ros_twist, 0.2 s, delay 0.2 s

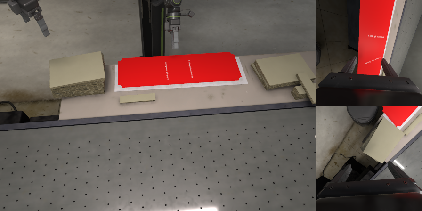R 589 57 321, 0 0 -100, 0 100 0, 110. L 127 356 63, 49 49 -72, 50 51 70, 74. Camera 866 872 919, -42 -35 -84, -64 77 0

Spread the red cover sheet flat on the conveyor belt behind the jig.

right_twist: {linear: {x: 0.002, y: 0.001, z: -0.001}, angular: {x: 0.00, y: 0.00, z: 0.00}}
right_gripper: {position: 0.110}
left_twist: {linear: {x: -0.003, y: 0.000, z: -0.001}, angular: {x: 0.00, y: 0.01, z: 0.00}}
left_gripper: {position: 0.071}
